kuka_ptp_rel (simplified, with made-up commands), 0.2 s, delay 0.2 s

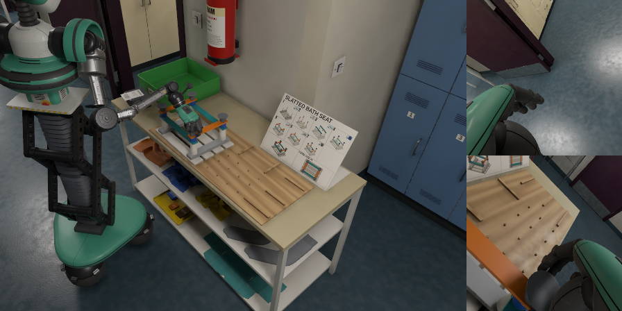R joints -40 11 50 119 -1 -92 82, 68 -598 174, -1 0 -100, -49 -87 0, 48, tips 15 14 124, 23 77 125, 7 77 125, -10 41 64, -22 40 58. L joints 28 121 -54 138 59 -26 54, 330 378 331, -1 0 -100, -100 -1 1, 96, tips 15 12 123, 21 -106 124, 4 -106 125, -13 -107 122, -28 -104 102. Torso joints 419. Base. Camera -1293 -977 1220, 76 10 -65, 15 -99 2

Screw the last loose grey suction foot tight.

R: PTP_REL {A1 -10.04, A2 1.85, A3 1.37, A4 -1.66, A5 14.45, A6 18.31, A7 -18.53}
R: GRIP(47.5)
R: SET_little({little_x 1.0, little_y -0.2, little_z 1.1})
L: PTP_REL {A1 0.00, A2 -0.09, A3 -0.03, A4 -0.03, A5 -0.11, A6 -0.05, A7 0.06}
